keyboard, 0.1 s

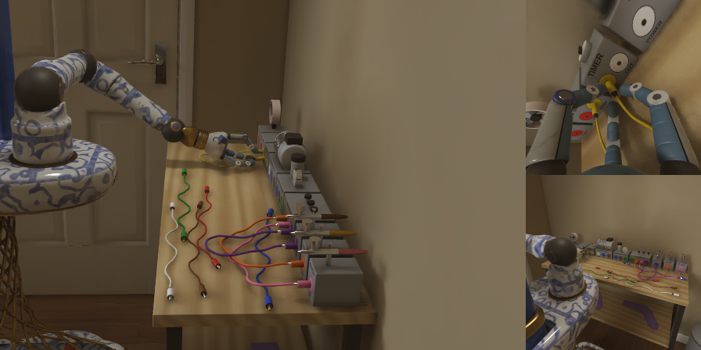R 2 625 1823, 94 32 11, -31 95 -4, 25, tips 0 -21 147, 18 10 147, -18 10 147. Base. Camera 660, 2 35 94, 100 -6 0

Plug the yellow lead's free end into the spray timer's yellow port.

> a1 f1 s1 x7 thumb 0 6 0 index -4 -2 0 middle 5 -2 0
